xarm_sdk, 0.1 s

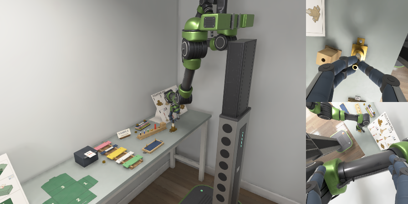R 246 -234 1629, 10 8 -99, 89 -45 5, 126, tips 0 -75 146, 12 74 147, -12 74 147. L 425 -69 912, 10 3 -99, -99 -8 -11, 2, tips 0 11 145, 12 -8 146, -12 -9 146. Base. Camera -557 1335 1723, 61 -71 -35, -76 -65 -3
right.set_servo_cartesian([246.1, -234.0, 1628.5, 177.0, -6.5, 63.4])
right.set_gripper_position(850)
right.move_thumb(0.0, -74.9, 145.6)
right.move_index(11.5, 73.6, 146.7)
right.move_middle(-11.5, 73.6, 146.7)
left.set_servo_cartesian([424.6, -69.5, 912.3, -173.9, 1.2, -85.1])
left.set_gripper_position(13)
left.move_thumb(0.0, 10.8, 144.8)
left.move_index(11.5, -7.6, 146.3)
left.move_middle(-11.5, -8.8, 145.8)
base.move(0.0, 0.0, 0.0)

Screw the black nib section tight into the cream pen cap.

right.set_servo_cartesian([246.1, -233.6, 1628.6, 177.0, -6.5, 63.4])
left.set_servo_cartesian([423.6, -67.9, 911.5, -174.5, 1.6, -110.1])
left.set_gripper_position(0)
left.move_thumb(0.0, 5.3, 142.6)
left.move_index(11.5, -2.1, 144.3)
left.move_middle(-11.5, -3.9, 143.8)
base.move(0.1, -0.1, 0.0)
